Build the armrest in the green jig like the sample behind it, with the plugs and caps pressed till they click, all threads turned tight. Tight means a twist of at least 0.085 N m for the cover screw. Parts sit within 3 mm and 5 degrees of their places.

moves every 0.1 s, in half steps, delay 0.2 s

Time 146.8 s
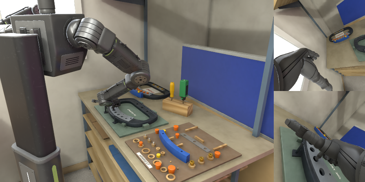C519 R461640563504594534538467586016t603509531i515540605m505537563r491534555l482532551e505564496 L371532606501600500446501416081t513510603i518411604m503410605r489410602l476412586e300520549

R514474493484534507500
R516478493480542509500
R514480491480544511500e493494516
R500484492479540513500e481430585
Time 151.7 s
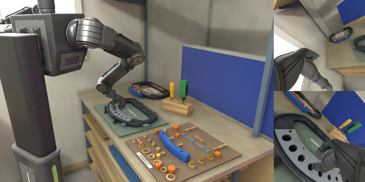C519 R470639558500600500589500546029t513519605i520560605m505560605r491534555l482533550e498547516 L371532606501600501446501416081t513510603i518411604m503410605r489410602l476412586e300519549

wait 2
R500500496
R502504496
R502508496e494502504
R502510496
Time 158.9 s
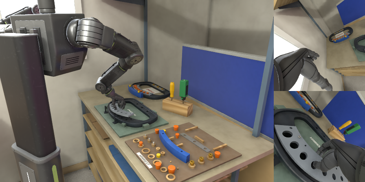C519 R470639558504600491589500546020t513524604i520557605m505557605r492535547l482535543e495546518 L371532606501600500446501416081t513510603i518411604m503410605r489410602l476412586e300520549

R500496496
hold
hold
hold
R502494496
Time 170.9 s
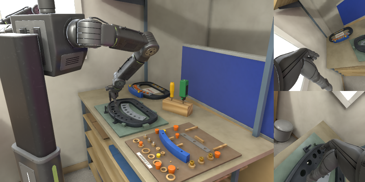C519 R461630563500600500454500589047t513498603i513579605m505537563r492533555l482532550e513534508 L371532606501600501446501416081t513510603i518411604m503410605r489410602l476412586e300520549

R500508498t500511489i500491488
R500508496t501511493i501490493
R500508496t501510497i501490496
R500508496t501511499i501491499
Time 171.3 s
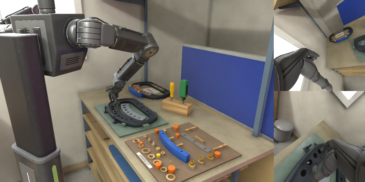C519 R461632563500600500454500589028t513512591i513568593m505537563r492533555l482532550e513535508 L371532606501600501446501416081t513510603i518411604m503410605r489410602l476412586e300520549

R500508498t501510500i501489500
R500508498i501495500
R500508498i500495500
R500508498t499499500i500498499
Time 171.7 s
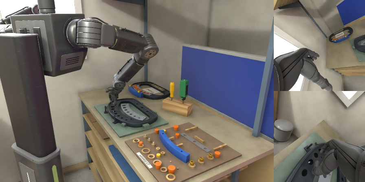C519 R461633563500600500454500589010t515523591i514556592m505537563r492533555l482532550e513537507 L371532606501600501446501416081t513510603i518411604m503410605r489410602l476412586e300520549

R500508498t499498499i501492498m500500498r500501499l501501499
R500508496t500499500i500498500m499500500r499500500l501500500
R500508496t500501499i500498500m499500500
R500508496t501509497i501494497m500500499r500500499l500500499
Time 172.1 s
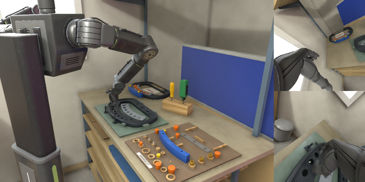C519 R461635563500600500454500589008t514523590i515552591m505537562r492534555l482533549e512538507 L371532606501600501446501416081t513510603i518411604m503410605r489410602l476412586e300520549

R502508498t500501500i500501500m500500501r500500501l500500501
R502508498t500500501
R500510498r500500501l500500501
R500510498
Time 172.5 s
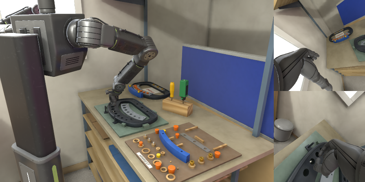C519 R461636563500600500454500589004t514527590i515551590m505536562r492534556l482533550e512539507 L371532606501600501446501416081t513510603i518411604m503410605r489410602l476412586e300520549

R500510498
R500508498
R500508496
R500508496
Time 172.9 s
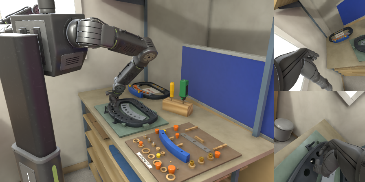C519 R461638563500600500454500589007t514525591i515553591m505537563r492534556l482533550e511541507 L371532606501600501446501416081t513510603i518411604m503410605r489410602l476412586e300520549

R500508496
R502508498
R500508498
R500508498
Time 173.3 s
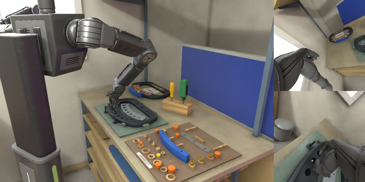C519 R461639563500600500454500589007t514525591i515553591m505537563r492534556l482533550e511542507 L371532606501600501446501416081t513510603i518411604m503410605r489410602l476412586e300520549

R500508498
R500508498
R500508498
R500508498
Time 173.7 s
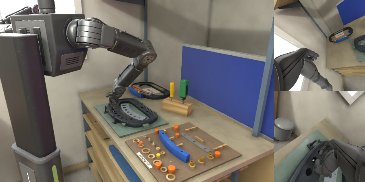C519 R461640563500600500454500589007t514525591i515553591m505537563r492534556l482533550e511543507 L371532606501600501446501416081t513510603i518411604m503410605r489410602l476412586e300520549

R500508496
R500508496
R500508496
R502508498
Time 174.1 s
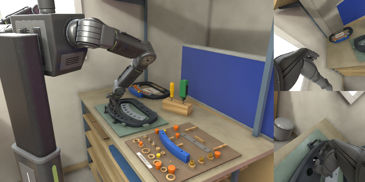C519 R461642563500600500454500589007t514525591i515553591m505537563r492534556l482533550e510545506 L371532606501600501446501416081t513510603i518411604m503410605r489410602l476412586e300520549

R500508498
R500508498
hold
hold
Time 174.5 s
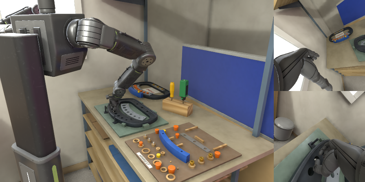C519 R461643563500600500454500589007t514525591i515553591m505537563r492534556l482533550e510546506 L371532606501600501446501416081t513510603i518411604m503410605r489410602l476412586e300520549

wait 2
R504506498
R504514498
R504520498
R502520496
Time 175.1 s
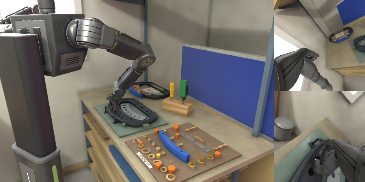C519 R461644563500600500454500589007t514525591i515553591m505537563r492534556l482533550e509547506 L371532606501600501446501416081t513510603i518411604m503410605r489410602l476412586e300520549

hold
hold
R500502498
hold
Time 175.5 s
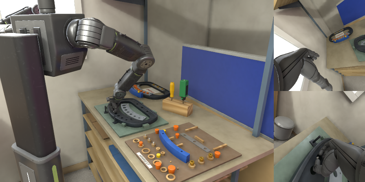C519 R461647563500600500454500589007t514525591i515553591m505537563r492534556l482533550e508549505 L371532606501600501446501416081t513510603i518411604m503410605r489410602l476412586e300520549

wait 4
R500500498
R500502498
hold
hold
Rt501500500
Ri500501501
hold
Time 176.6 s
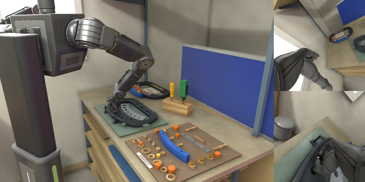C519 R461647563500600500454500589006t515526590i515553591m505537563r492534556l482533550e508549506 L371532606501600501446501416081t513510603i518411604m503410605r489410602l476412586e300520549

Ri499501501
hold
Rt500502500i500498501
Rt500504501i501496501
Rt500504500
Rt499504500i500495500
Ri500495500
Ri500495500
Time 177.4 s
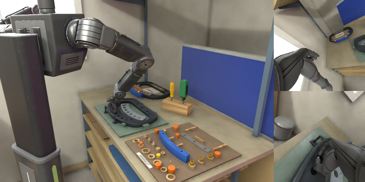C519 R461648563500600500454500589000t515530590i515548592m505537563r492534556l482533550e508549506 L371532606501600501446501416081t513510603i518411604m503410605r489410602l476412586e300520549

Rt500502501i501495500
Rt500503500
Rt500499500i500498499
Rt501502498i501496497m500500498r500500498l500500499
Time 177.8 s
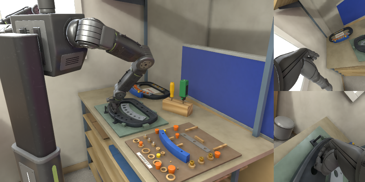C519 R461647563500600500454500589000t514531590i516545593m505536563r492534556l482533550e508549506 L371532606501600501446501416081t513510603i518411604m503410605r489410602l476412586e300520549

Rm500500497l501500498
R500500496t501504498i501495497r500500497
R500500496i500496498m500500497l501500498
Rt500504499r500500498l500500498
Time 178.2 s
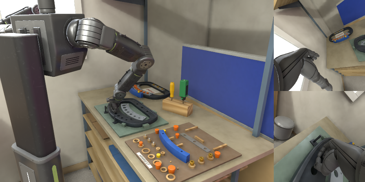C519 R461648563500600500454500589000t515531589i516544591m505537560r492534553l483533548e508549506 L371532606501600500446501416081t513510603i518411604m503410605r489410602l476412586e300520549

Rm500500497r500500498l500500498
Rr500500498l500500498
hold
Rm500500497r500500498l500501498
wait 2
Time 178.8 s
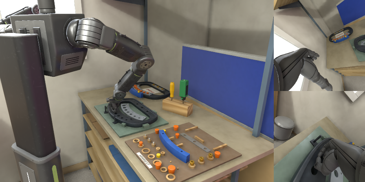C519 R461648563500600500454500589000t514532590i516544592m505537557r492533551l482533546e508549505 L371532606501600501446501416081t513510603i518411604m503410605r489410602l476412586e300520549

R500498498
R502494496m500501500r500501499l500501499
R502490496
R502484496
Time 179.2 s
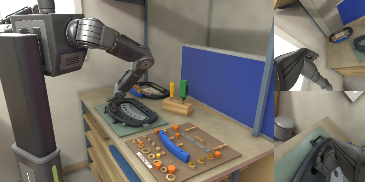C519 R461647563500600500454500589000t514532590i516544592m505537554r492534549l482534544e508549505 L371532606501600501446501416081t513510603i518411604m503410605r489410602l476412586e300520549

R500480498
R500478498r499501499
R500478498
R500480498
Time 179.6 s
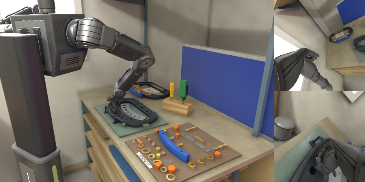C519 R461645563500600500454500589000t514532590i516544592m505537554r492535548l482535544e509547506 L371532606501600501446501416081t513510603i518411604m503410605r489410602l476412586e300520549

R500484496
hold
Rt501502499i501497498r500500501
R500498498i501497499m500500501l500499501
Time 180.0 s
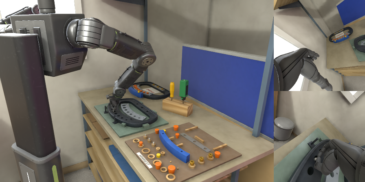C519 R462642563500600500454500589000t514532590i516544592m505537554r491535548l482535544e510545506 L371532606501600501446501416081t513510603i518411604m503410605r489410602l476412586e300520549

Rm500499502r500500502l500499502
hold
R500498498
R508492502
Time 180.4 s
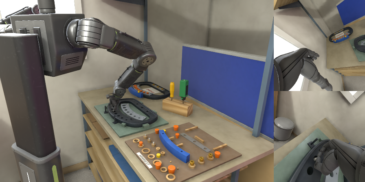C519 R461642563500600500454500589000t515532590i516544592m505537556r491535550l482534545e510545506 L371532606501600501446501416081t513510603i518411604m503410605r489410602l476412586e300520549

R518488507
R533488515
R549492524
R561496532
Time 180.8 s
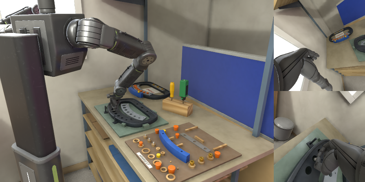C519 R463641564500600500454500589000t515531590i516544592m505536556r491535550l481534546e511543506 L371532606501600501446501416081t513510603i518411604m503410605r489410602l476412586e300520549

R567498535
R567498535
R567498535
R567498535
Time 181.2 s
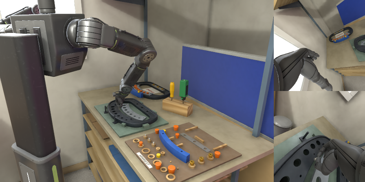C519 R473641569500600500454500589000t515531590i516544592m505536556r491535550l481534546e510541508 L371532606501600501446501416081t513510603i518411604m503410605r489410602l476412586e300520549

R567498535
R569498537
R569498537
R567500535
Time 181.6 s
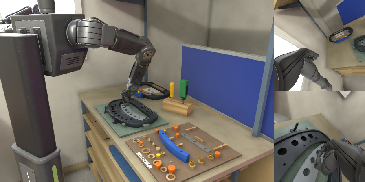C519 R484641576500600500454500589000t515531590i516544592m505536556r491535550l481534546e508539511 L371532606501600501446501416081t513510603i518411604m503410605r489410602l476412586e300520549

R561504532e476524511
R545516522i500497498l501500500e478540503
R528528511t500503499i500496497
R514532503500500500500t500504499i500495497m500501499r500500499l501500499
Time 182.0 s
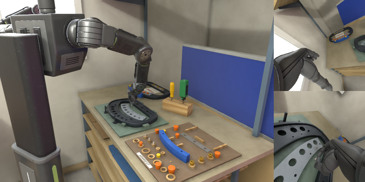C519 R493642581500600500453500588000t515531590i516544592m505536556r491535550l482534546e505541513 L371532606501600501446501416081t513510603i518411604m503410605r489410602l476412586e300520549

R506528498l500501499
R502522498t501504499i501496498
R500518498t501502499i501497499
Rm500500501r500500501l501500501
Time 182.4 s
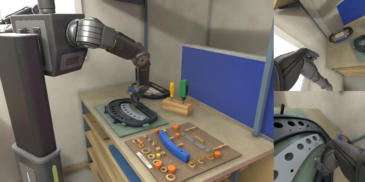C519 R494647581500600500453500588000t514532590i516544592m505537555r491535549l482534545e502547513 L371532606501600501446501416081t513510603i518411604m503410605r489410602l476412586e300520549

Rl501499501
Ri500497498
hold
hold
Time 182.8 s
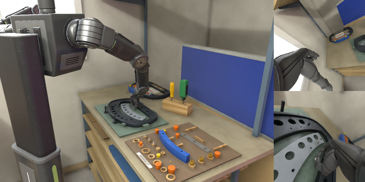C519 R494648581500600500453500588000t515531590i516544592m505537556r491535550l482534546e500549513 L371532606501600501446501416081t513510603i518411604m503410605r489410602l476412586e300520549

Rt500502499i500499499
Rt500501500i501500500
Rt500499500i500501500
Rt500498500i500502500
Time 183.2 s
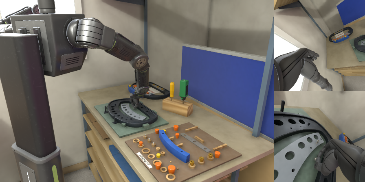C519 R494648581500600500453500588000t515531590i516544592m505537556r491535550l482534546e500549513 L371532606501600501446501416081t513510603i518411604m503410605r489410602l476412586e300520549

Rt500497500i500502500
Rt500497500i500503500
Rt500493501i499509500m500499502r500500502l500500501
Rt500496500m500499504r500499503l500499503
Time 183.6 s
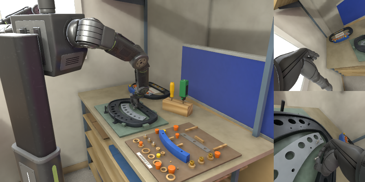C519 R494648581500600500453500588001t515528590i516547592m505537556r491535550l482534546e500549513 L371532606501600501446501416081t513510603i518411604m503410605r489410602l476412586e300520549

Rt500498500i499506499m500500505r500499504
Rm500500504r500499503l500499503
Rr500500502
hold
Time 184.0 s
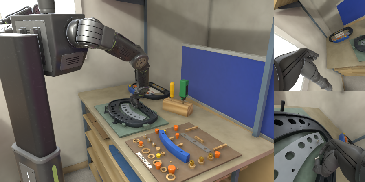C519 R494648581500600500453500588008t515525590i515555591m505536562r491534555l482532550e500549513 L371532606501600501446501416081t513510603i518411604m503410605r489410602l476412586e300520549

Ri500499500m500500501r500500501
hold
R500494496e506502494
R500484496
R500472496
R500458498
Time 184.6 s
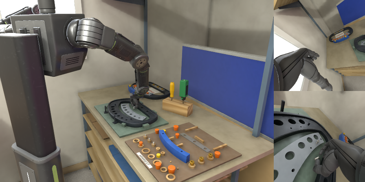C519 R494647581500600500453500589007t515525590i515554591m505536562r492534555l482532550e501549512 L371532606501600500446501416081t513510603i518411604m503410605r489410602l476412586e300520549

R500452496
R498448492
R496454488500508500500
R497466486500524500500
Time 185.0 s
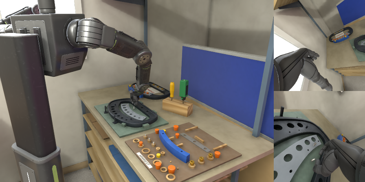C519 R494641581500600500454500589007t515525590i515554591m505536562r492534555l482532550e506542512 L371532606501600501446501416081t513510603i518411604m503410605r489410602l476412586e300520549

R497478486500538500500
R497486486500548502500
R497488486500550502500
R495490484500552500500
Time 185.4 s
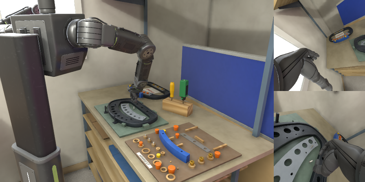C519 R494637579500600500468500595007t515525590i515554591m505536562r492534555l482532550e510536511 L371532606501600501446501416081t513510603i518411604m503410605r489410602l476412586e300520549

R495492484500552500500
R495492482500554500500e515510483
R493494482500554500500e517526473
R495494480500552500500e522540459
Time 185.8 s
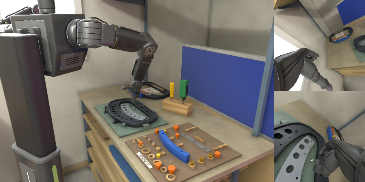C519 R493635577500600500499500600007t515525590i515554591m505536562r492534555l482532550e512534509 L371532606501600500446501416081t513510603i518411604m503410605r489410602l476412586e300520549

R495494480500552500500e515542465
R497494480500552500500
R497494482500554500500
R493494482500552500500
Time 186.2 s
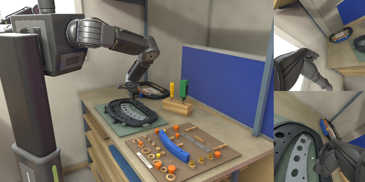C519 R492635575500600500524500597007t515525590i515554591m505536562r492534555l482532550e515540504 L371532606501600501446501416081t513510603i518411604m503410605r489410602l476412586e300520549

R493494482500552500500
R493494482500552500500
R495496482500554500500e486518505
R495496482500554500500e482516511
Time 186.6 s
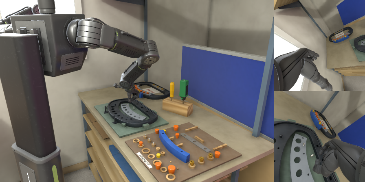C519 R491634573500600500550500587007t515525590i515554591m505536562r492534555l482532550e514544502 L371532606501600500446501416081t513510603i518411604m503410605r489410602l476412586e300520549

R495494482500554500500
R493494482500552500500
R495494482500552500500e479510519
R495494482500552500500e477508521
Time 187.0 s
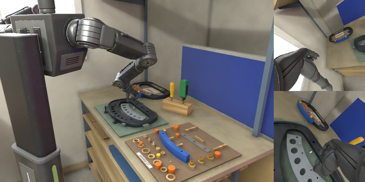C519 R490633570499600500572500569007t515525590i515554591m505536562r492534555l482532550e511546504 L371532606501600501446501416081t513510603i518411604m503410605r489410602l476412586e300520549

R495496484500544498500
R496496490500530498500
hold
R500498496
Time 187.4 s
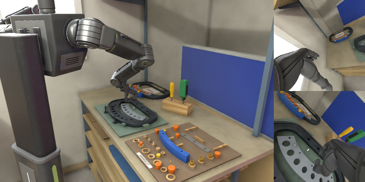C519 R489633568500600500587500550007t515525590i515554591m505536562r492534555l482532550e509547506 L371532606501600501446501416081t513510603i518411604m503410605r489410602l476412586e300520549

hold
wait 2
Rt500497504i499504505m500500504
Rt500488511i499515512m499501517
Rt499476514i502527513m499519535
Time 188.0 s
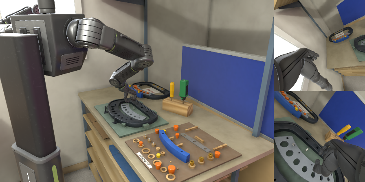C519 R489633568500600500588500547010t515524592i515556594m505536564r492534555l482532550e508548506 L371532606501600501446501416081t513510603i518411604m503410605r489410602l476412586e300520549

Rt499471510i503529508m500546538
Rt499476503m501547526
Rt499486499i504510499m501537509
Rt499494498m501518500
